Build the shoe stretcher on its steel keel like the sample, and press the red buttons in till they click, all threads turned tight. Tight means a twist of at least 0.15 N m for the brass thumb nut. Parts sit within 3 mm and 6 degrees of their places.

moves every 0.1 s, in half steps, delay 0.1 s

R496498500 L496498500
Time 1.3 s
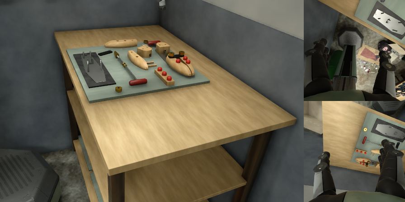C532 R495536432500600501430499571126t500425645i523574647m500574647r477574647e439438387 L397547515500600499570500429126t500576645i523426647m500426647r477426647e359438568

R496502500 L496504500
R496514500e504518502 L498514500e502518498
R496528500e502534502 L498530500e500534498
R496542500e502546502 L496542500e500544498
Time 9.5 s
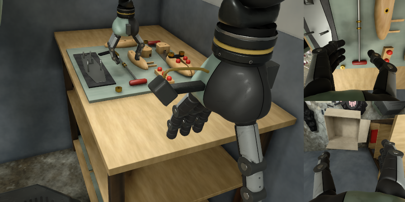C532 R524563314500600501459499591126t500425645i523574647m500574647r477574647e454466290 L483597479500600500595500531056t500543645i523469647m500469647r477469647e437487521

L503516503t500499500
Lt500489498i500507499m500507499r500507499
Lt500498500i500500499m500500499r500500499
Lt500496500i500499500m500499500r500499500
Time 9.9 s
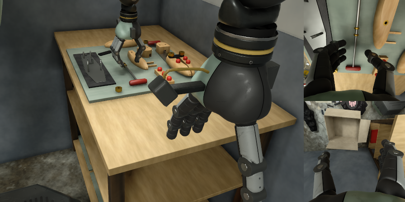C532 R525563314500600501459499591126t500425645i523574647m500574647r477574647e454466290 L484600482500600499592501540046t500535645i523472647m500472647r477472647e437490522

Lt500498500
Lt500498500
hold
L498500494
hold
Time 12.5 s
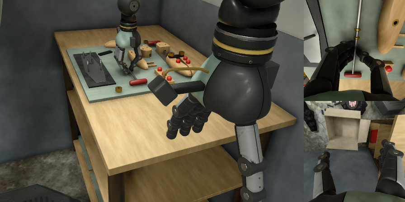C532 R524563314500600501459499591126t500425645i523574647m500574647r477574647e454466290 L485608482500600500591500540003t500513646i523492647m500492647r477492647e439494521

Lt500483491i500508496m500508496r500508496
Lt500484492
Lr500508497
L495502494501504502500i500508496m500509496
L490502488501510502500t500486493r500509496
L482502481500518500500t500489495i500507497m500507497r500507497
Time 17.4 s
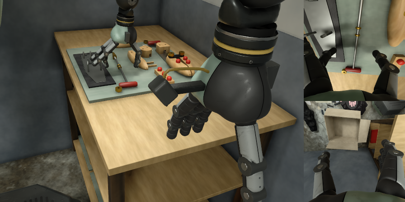C532 R525563314500600501459499591126t500425645i523574647m500574647r477574647e454466290 L479603476491600496594509533091t500557645i523398629m500448647r477398630e439491520

Lt500492500m500511493
L497502497t500492500m500511489
Lt500492497m500510486
Lt500492494m500510490
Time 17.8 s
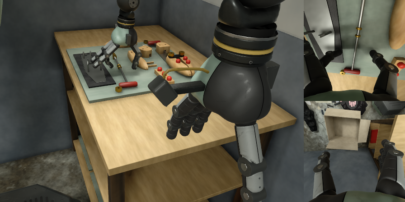C532 R524563314500600501459499591126t500425645i523574647m500574647r477574647e454466290 L479604476491599496593510535068t500549645i523398629m500464638r477398630e439492520

Lt500492491m500510495
Lt500491489m500504499
Lt500490489m500504500
Lt500490492m500504500
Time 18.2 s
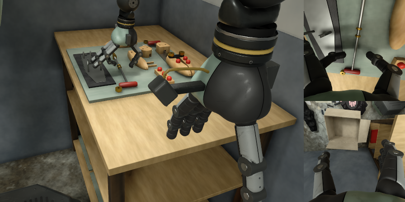C532 R524563314500600501459499591126t500425645i523574647m500574647r477574647e454466290 L479604476491599496593510535046t500537635i523398629m500473631r477398630e439492520

Lt500492496
Lt500494499
Lt500505504m500502499
Lt500497501m500501500
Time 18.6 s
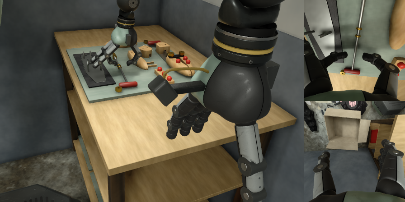C532 R524563314500600501459499591126t500425645i523574647m500574647r477574647e454466290 L479604476491599496593510535033t500528628i523398629m500477631r477398630e439492520

Lm500500501
Lm500499500
L499508498t500496499m500503500
L500522497502500499500t500495500m500505500
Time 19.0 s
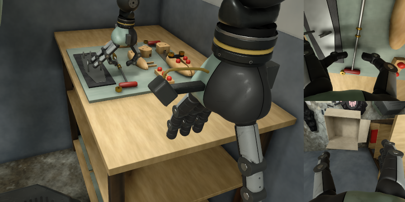C532 R524563314500600501459499591126t500425645i523574647m500574647r477574647e454466290 L479604477491600496593510535031t500526629i523398629m500477631r477398630e439492520

L500532497t500496500m500505500
L500532497502500499500t500496500
L497528497t500497499m500502500
L497522497t500501499
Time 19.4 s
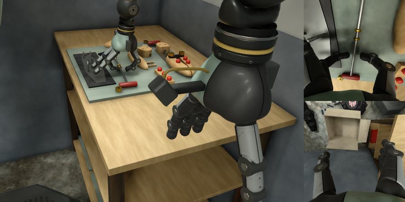C532 R525563314500600501459499591126t500425645i523574647m500574647r477574647e454466290 L479611477491600497593509535022t500522630i523398629m500482631r477398630e441496519

L497512497t500499498i500501501m500506498r500501500
Lt500499500i500500499m500501500r500499499
Lt500499500m500501500
Lt500498501i500499499m500497501r500496496
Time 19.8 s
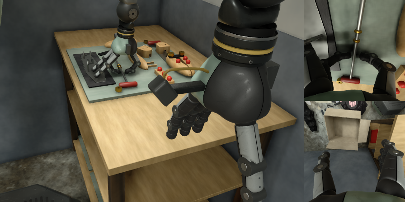C532 R524563314500600501459499591126t500425645i523574647m500574647r477574647e454466290 L479613477492600497593509535018t500521628i523399630m500485630r477401632e441498519

hold
L499502498t500497500i500497497m500503500r500498498
Lt500495500m500505500
L499502496t500495500r500497497
Lt500496500m500505500
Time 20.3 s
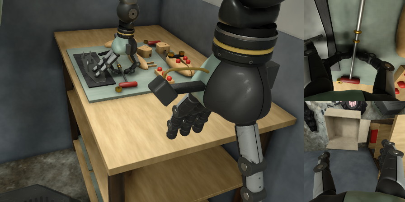C532 R524563314500600501459499591126t500425645i523574647m500574647r477574647e454466290 L479613477492600497593509535013t500517629i523401632m500487630r477401632e441498519

L497500497t500496500m500505500
L497500497t500496500m500499500
Lt500496500m500499500
Lt500496500
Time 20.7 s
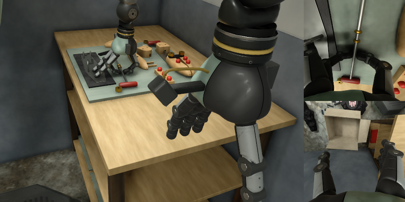C532 R524563314500600501459499591126t500425645i523574647m500574647r477574647e454466290 L479613477492600497593509535007t500513629i523401632m500488631r477401632e441498519

Lt500498498i500497497m500506497r500497497
Lt500496496i500501500m500512494r500500499
Lt500494494i500503503m500515491r500503503
Li500505504m500513492r500505504
Lt500492496i500505503m500513493r500505504
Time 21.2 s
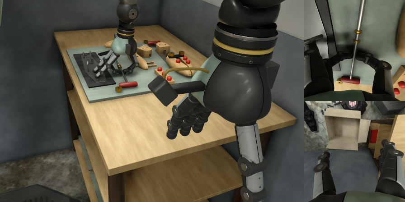C532 R524563314500600501459499591126t500425645i523574647m500574647r477574647e454466290 L479613477492600497593509535003t500511628i523404635m500491630r477404635e441498519

Lt500492496i500505504r500506504
Li500505504
Lt500492495i500507504r500505503
Li500504503
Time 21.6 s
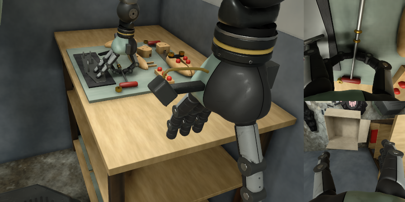C532 R524563314500600501459499591126t500425645i523574647m500574647r477574647e454466290 L479613477491600496593510535002t500511629i523407637m500491630r477408638e441498519

Lt500489493m500518488
L502500499t500488492m500519487
L502496499t500487491m500520486
L502492499i500502501r500501501
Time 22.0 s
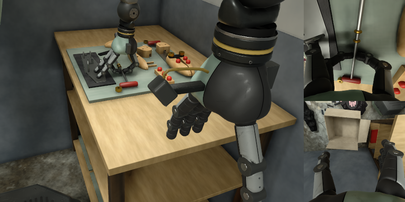C532 R524563314500600501459499591126t500425645i523574647m500574647r477574647e454466290 L479612477490599496593510535002t500511629i523409639m500492630r477411640e441498519

L499482498503496497500
L494468500503492497500
L488462502503480497500i500503502e483478517
L482464507504460499500
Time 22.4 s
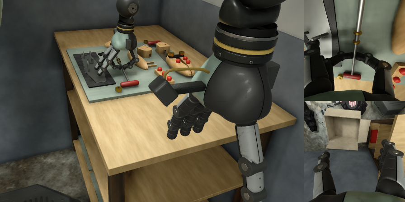C532 R525563314500600501459499591126t500425645i523574647m500574647r477574647e454466290 L479607477492600497591508539001t500511628i523412640m500492630r477411640e440496520

L476476512506444498500
L473486515506438498500
L472492516506436498500
L472492516506436498500t500488492i500499499
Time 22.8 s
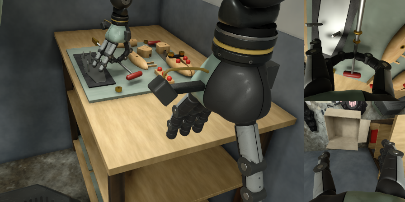C532 R524563314500600501459499591126t500425645i523574647m500574647r477574647e454466290 L474603481494600498568505573000t500510628i523414642m500492630r477411640e435493525

L472492513506438498500e472506529
L472492513506436498500i500500499e474508525
L473492515506436498500i500502501m500520486e472510526
L472494516505436496500i500504502e468510530
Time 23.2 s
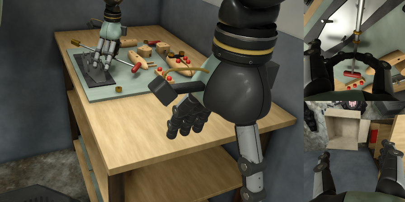C532 R524563314500600501459499591126t500425645i523574647m500574647r477574647e454466290 L468601485496600500526501597000t500510628i523415642m500492630r477411640e429494531

L473494515505436496500i500505503e470510526
L470492515505436496500e466510529
L473492515505436496500e465510530
L472492513502436496500e467508523
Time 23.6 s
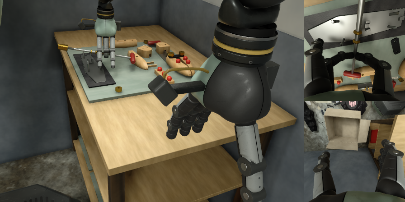C532 R525563314500600501459499591126t500425645i523574647m500574647r477574647e454466290 L462600489498600502478498598000t500510628i523419644m500492630r477411640e423496536

L472494513502436496500
L473492515503436495500
L473492515503436495500
L472494513503436495500
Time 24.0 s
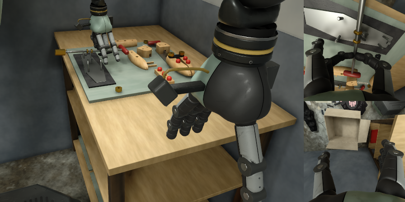C532 R524563314500600501459499591126t500425645i523574647m500574647r477574647e454466290 L457599493501600503435498576000t500510628i523420645m500492630r477411640e417496540

L472494513500436494500e463506518
L475492514500438494500i500500499
L472490516502434493500t500488492m500520485
L472492513502436493500i500501500
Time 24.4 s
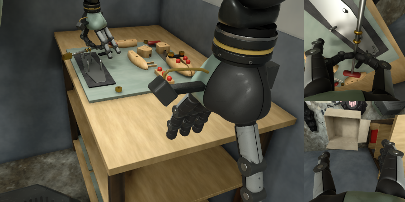C532 R524563314500600501459499591126t500425645i523574647m500574647r477574647e454466290 L451597497503600505407501537000t500510628i523421645m500492630r477411640e410497544

L472494513500438494500i500502501
L473496515499436493500e456508519
L475502514499438493500e457508518
L475512511499442493500e462516514
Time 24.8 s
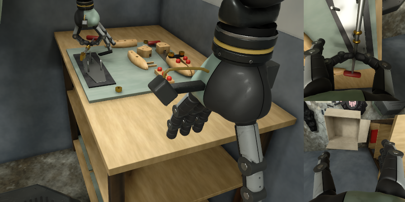C532 R524562314500600501459499591126t500425645i523574647m500574647r477574647e455466290 L445596501505600506401506489000t500510628i523422645m500493630r477411640e402498548

L478522508500454494500e468526512
L487528503500472497500e481524508
L494524500502488499500e490516506
L497512497
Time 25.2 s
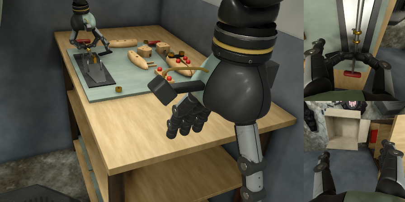C532 R524562314500600501459500591126t500425645i523574647m500574647r477574647e454466290 L442601504506600507408508461000t500510628i523422645m500493630r477411640e398501549

hold
L499498493500500500500
L499498496
L499504496504498502500
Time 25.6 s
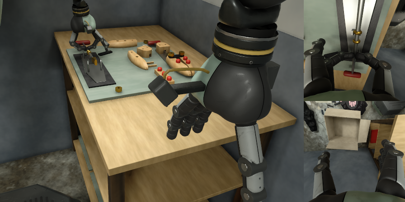C532 R524563314500600501459499591126t500425645i523574647m500574647r477574647e455466290 L442603504506600508409509460000t500510628i523422645m500493630r477411640e398502549

L502510496512496505500
L503518495515496505500e547528484
L506520495512496505500e519562494
L499520496e494568500
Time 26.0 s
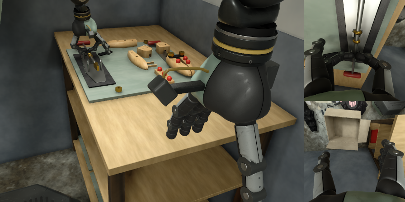C532 R525563314500600501459499591126t500425645i523574647m500574647r477574647e455466290 L442606504502599515409509459000t500510628i523422645m500493630r477411640e406504547

L495518497503496500500e490542501
L495516497e491516502
L498518494502496499500e497508500
L499514493e496506501
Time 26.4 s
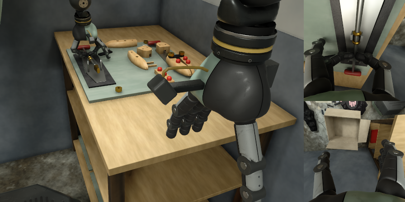C532 R524562314500600501459500591126t500425645i523574647m500574647r477574647e454466290 L442610504501598517409508459000t500510628i523422645m500492630r477411640e406513546

L500506494e493500504
hold
hold
hold
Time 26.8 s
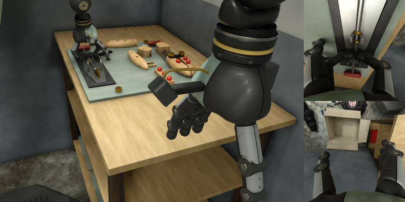C532 R524563314500600501459499591126t500425645i523574647m500574647r477574647e455466290 L442611504501598518409509458000t500510628i523422645m500493630r477411640e407513546

Lt500494497m500511493
Lt500500501m500501500e496494501
Lt500501500m500499500
hold
L499498496t500501499m500500499
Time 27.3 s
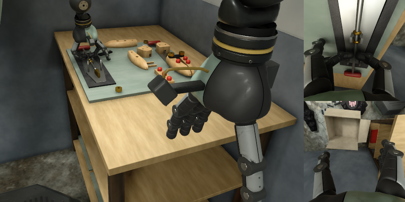C532 R524563314500600501459500591126t500425645i523574647m500574647r477574647e455466290 L442611504501598518409509459003t500511629i523422645m500491631r477411640e408512546

L499494496t500501499m500500499
L499478496t500505499i500498499m500496499r500499499e481506508
L499466498t500509500i500487493m500491500r500493495
L497476500500496500500t500510501i500486492m500489501r500491493
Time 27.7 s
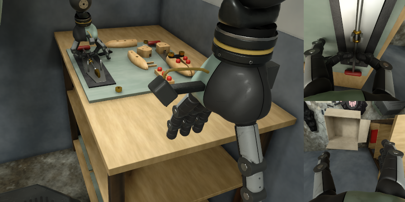C532 R525563314500600501459499591126t500425645i523574647m500574647r477574647e455466290 L442609504502598518409509460006t500513628i523422645m500490630r477411640e407512546

Lt500507501i500486492r500492494
Li500488491m500496500
Li500490492r500496497
Li500493494r500496497
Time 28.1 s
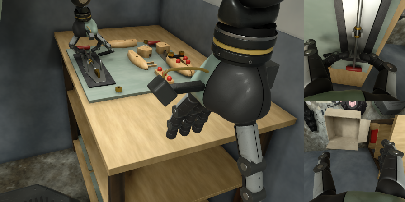C532 R524563314500600501459499591126t500425645i523574647m500574647r477574647e455466290 L442606505501598517409508460025t500522629i523405635m500480631r477406636e406511547

Lr500496497
L498498494t500501500m500499500r500496496
L498492494499502498500t500504500i500499499m500495500r500496496
L499482496499512498500t500507500m500493500e481478508
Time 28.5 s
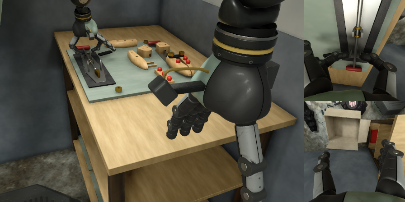C532 R524563314500600501459499591126t500425645i523574647m500574647r477574647e455466290 L442606504501598517409508460026t500523629i523398630m500479631r477402633e406511546

L500468500500528500500r500493494e480456507
L503456503501540502500e477442507
L508454512501548502500r500496496e462440511
L512454521500550500500e449442512
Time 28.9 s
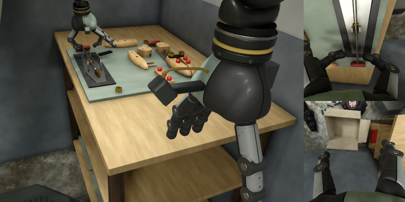C532 R524563314500600501459499591126t500425645i523574647m500574647r477574647e455466290 L443599505505599516403509477039t500529629i523398629m500473631r477399630e404502547

L517464533500544500500e444454511
L517478535501534502500
L514488522500520500500
L507496505500506500500
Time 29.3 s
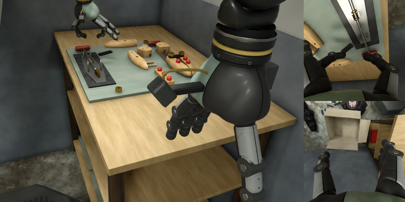C532 R524563314500600501459499591126t500425645i523574647m500574647r477574647e454466290 L446591512510598514401509510040t500530629i523398629m500472631r477398629e395491549

hold
hold
L498500494
hold
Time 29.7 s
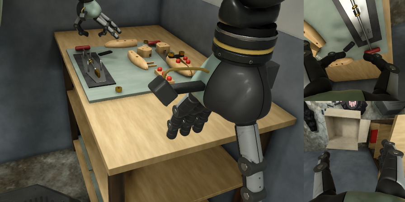C532 R525563314500600501459499591126t500425645i523574647m500574647r477574647e455466290 L447591513511599514401509512040t500530629i523398629m500472631r477398629e394491549

Lt500501502i500501501m500498502r500501501
Lt500510511i500507506m500488510r500507506
Lt500527517i500517512m500472516r500517512
R498502494 Lt500539514i500524515m500466513r500524515
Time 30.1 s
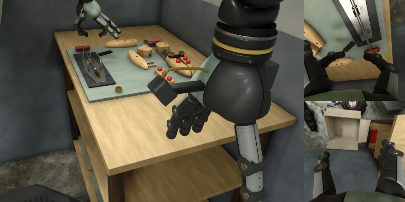C532 R524563314500600501459500591126t500425645i523574647m500574647r477574647e454466290 L447591513511598514401509512047t500533632i523400631m500468635r477400631e393491549

Li500521512m500472506r500521512
Lt500522499i500513506
Lt500510498m500490499
hold
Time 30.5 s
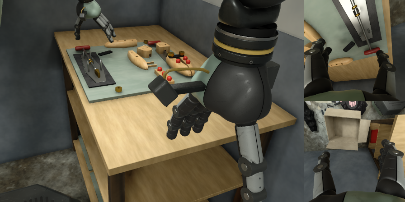C532 R525563314500600501459499591126t500425645i523574647m500574647r477574647e455466290 L447591513511598514401509512122t500571646i523424646m500431647r477423646e394491549

Lr500501500
L500490497t500497500i500504500m500504500r500504500
L502474499500502500500t500493500i500507500m500509500r500507500
L510476515501518504500t500490500i500509500m500511500r500509500
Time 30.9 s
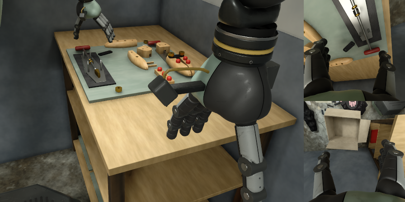C532 R525563314500600501459499591126t500425645i523574647m500574647r477574647e455466290 L447590513511598514401509512126t500575645i523427647m500427647r477427647e393491549

L524498540499540511500t500490500i500510500m500510500r500510500
L537516563497560515500t500491500i500510500m500510500r500510500
L545526577497572515500t500493500i500511500m500510500r500510500e498510504
L550528583496578514500t500494500i500511500m500511500r500510500
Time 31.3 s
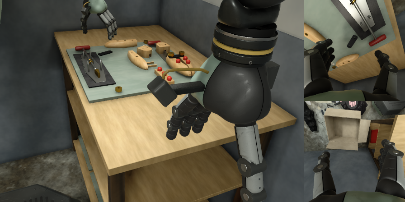C532 R524563314500600501459499591126t500425645i523574647m500574647r477574647e455466290 L452589522508599510408503539104t500563646i523440647m500441647r477440647e390492550

L553526584493580514500t500494499i500511500m500511500r500510500
L546526576493576511500t500493499i500511500m500511500r500510500
L541524567494568508500t500492500i500510500m500504500r500511500
L529524546495550504500t500491500i500505500m500505500r500504500
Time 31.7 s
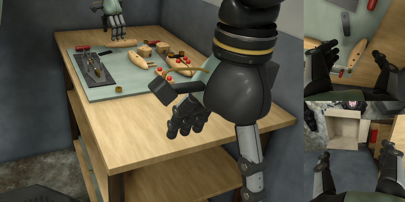C532 R525563314500600501459499591126t500425645i523574647m500574647r477574647e455466290 L464594541502600502444499583084t500556645i523453647m500454647r477452647e395492549

L518524527497530503500t500490500i500504500m500504500r500504500
L506520510498516501500t500490500r500503500e529524494
L500510500t500497500i500504500m500503500r500504500e520522496
Lt500502500i500501500m500501500r500501500e512514498
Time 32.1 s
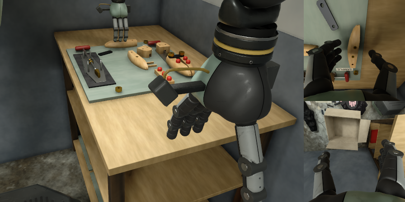C532 R525563314500600501459499591126t500425645i523574647m500574647r477574647e454466290 L469599548500600499468501595069t500546645i523460647m500459647r477458647e400495548

Lt500500499r500501500
Lt500500499
L500500494503500500500t500489499i500506499m500506499r500505499
L506502492503502500500t500498500i500503500m500503500r500503500
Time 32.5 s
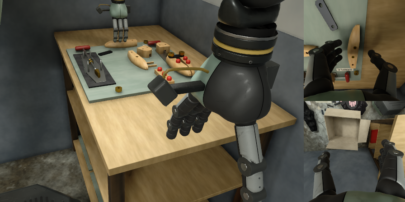C532 R524563314500600501459499591126t500425645i523574647m500574647r477574647e455466290 L468600548501600499468501595067t500545645i523461647m500460647r477460647e400496548

L505510490501502502500t500496500i500505500m500505500r500505500
L502520493t500495500i500505500m500505500r500505500
L499530496i500505500m500505500r500505500
L497532497t500495500i500505500m500505500r500505500
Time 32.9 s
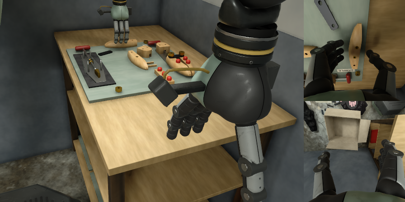C532 R525563314500600501459499591126t500425645i523574647m500574647r477574647e455466290 L470602548500600500469500595056t500540645i523466646m500466647r477465647e402497547

L496528495t500495500i500505500m500505500r500505500
L496520495t500495500i500505500m500505500r500505500
L497512497t500495500i500505500m500505500r500505500
Lt500495500i500505500m500505500r500505500
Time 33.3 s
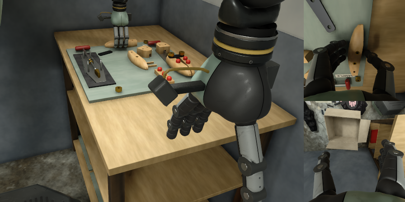C532 R524563314500600501459499591126t500425645i523574647m500574647r477574647e455466290 L470608548500600500469500595045t500534645i523472646m500472647r477471647e404500547

Lt500495500i500505500m500505500r500505500
L499500496t500495500i500505500m500505500r500505500
Lt500495500i500504500m500505500r500506500
Lt500495500i500505500m500505500r500506500
